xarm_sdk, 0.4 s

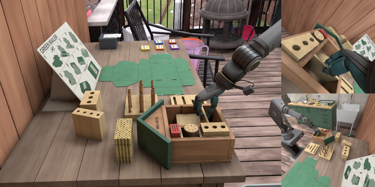R 509 131 928, 0 0 -100, 100 -1 0, 2, tips 12 32 104, 18 47 105, 4 47 105. Base. Camera 706 812 1400, 1 -87 -49, -100 1 -3
arm.set_servo_cartesian([509.0, 131.1, 928.4, -180.0, 0.0, 89.6])
arm.set_gripper_position(25)
arm.move_thumb(12.4, 32.1, 104.3)
arm.move_index(18.3, 46.8, 105.4)
arm.move_middle(3.6, 47.5, 105.3)
base.move(0.0, 0.0, 0.0)

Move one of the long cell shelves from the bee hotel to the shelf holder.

arm.set_servo_cartesian([508.6, 130.9, 979.9, -180.0, 0.0, 89.6])
arm.set_gripper_position(0)
arm.move_thumb(13.6, 45.2, 99.7)
arm.move_index(17.1, 38.8, 102.3)
arm.move_middle(3.7, 42.8, 103.3)
base.move(-0.1, 0.1, 0.0)
